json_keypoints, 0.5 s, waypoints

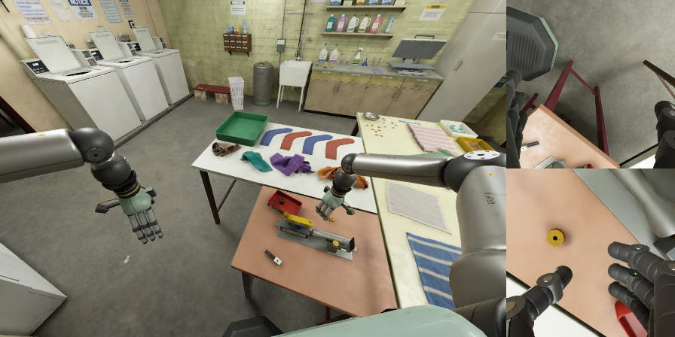R 522 -437 946, -1 1 -100, -35 94 1, 36, tips 0 -28 145, 23 26 147, 0 25 146, -23 25 146. L 497 283 1133, 1 0 -100, 97 26 1, 126, tips 0 76 145, 23 -74 147, 0 -74 147, -23 -74 147. Base. Camera 138 -14 1655, 72 -12 -69, -16 -99 0
{"right": {"points": [522.8, -438.1, 1065.8, 531.4, -463.5, 945.5, 512.0, -411.4, 946.0], "thumb": [0.0, -28.0, 145.2], "index": [23.0, 25.8, 146.6], "middle": [0.0, 25.4, 146.3], "ring": [-23.0, 25.2, 146.1]}, "left": {"points": [496.0, 283.3, 1253.0, 567.6, 301.5, 1133.5, 426.4, 264.0, 1132.5], "thumb": [0.0, 75.7, 144.9], "index": [23.0, -74.1, 146.5], "middle": [0.0, -74.1, 146.5], "ring": [-23.0, -74.1, 146.5]}, "base": [0.0, 0.0, 0.000]}

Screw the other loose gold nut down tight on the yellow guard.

{"right": {"points": [520.7, -491.8, 1019.9, 543.0, -507.9, 899.9, 498.5, -474.8, 900.0], "thumb": [0.0, -27.9, 145.3], "index": [23.0, 25.5, 146.2], "middle": [0.0, 25.5, 146.2], "ring": [-23.0, 25.5, 146.2]}, "left": {"points": [496.0, 283.3, 1252.7, 567.6, 301.4, 1133.3, 426.4, 264.0, 1132.2]}}
